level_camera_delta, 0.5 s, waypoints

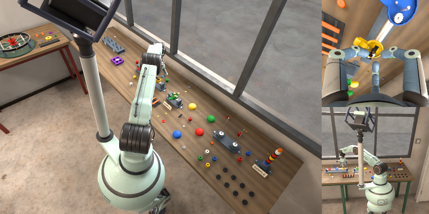R -13 934 1084, 0 100 1, 74 -1 68, 29, tips 0 -25 133, 18 11 132, -18 11 132. Base. Camera 1021, 0 76 64, 100 0 0

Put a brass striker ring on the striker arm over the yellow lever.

R500473500500500500498t500503500i500500500m500500500 B500500500
